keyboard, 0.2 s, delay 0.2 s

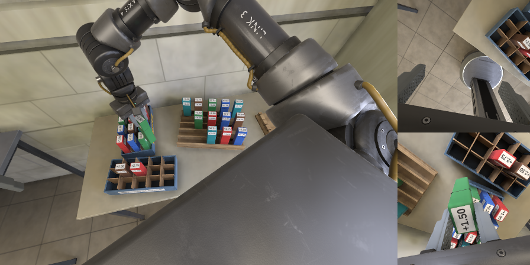R -223 468 356, 1 100 1, -67 1 -74, 31. L -487 382 56, 0 100 0, 82 0 57, 110. Base. Head -35 57. Camera 1619, 0 84 54, 100 0 0

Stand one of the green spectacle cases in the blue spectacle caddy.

R> a18 r1 s22 q16 x6
